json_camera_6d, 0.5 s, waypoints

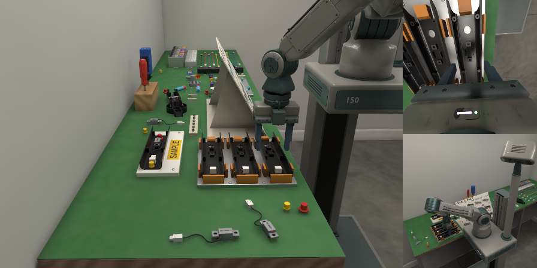R 193 31 896, 0 92 40, 100 0 -1, 66. Base. Camera 446, -1 -91 -40
{"arm": {"position": [0.193, 0.031, 0.896], "rotation": [0.004, -0.400, 0.917, 1.000, -0.002, -0.005], "gripper": 0.066}, "base": [0.000, 0.000, 0.000]}

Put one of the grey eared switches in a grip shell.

{"arm": {"position": [0.173, 0.059, 0.798], "rotation": [-0.094, -0.396, 0.913, 0.996, -0.041, 0.085], "gripper": 0.066}, "base": [0.000, 0.000, 0.000]}
